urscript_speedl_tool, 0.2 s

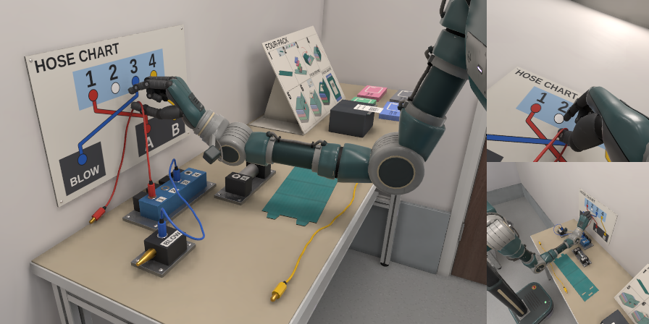R -218 253 841, -99 4 15, -4 -100 1, 6, tips 15 31 125, 15 62 126, 7 44 75, -10 40 66, -22 39 59. Base. Camera 488, 0 43 90, 100 0 0

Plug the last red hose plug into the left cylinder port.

speedl(in_tool([-0.031, 0.089, -0.016, -0.18, 0.01, 0.00]), a=5)
rq_move(242)
set_thumb([0.000, 0.000, 0.000])
set_index([0.000, 0.000, 0.000])
set_middle([0.000, 0.000, 0.000])
set_ring([0.000, 0.000, 0.000])
set_little([0.000, 0.000, 0.000])
set_base([0.000, 0.000, 0.00])
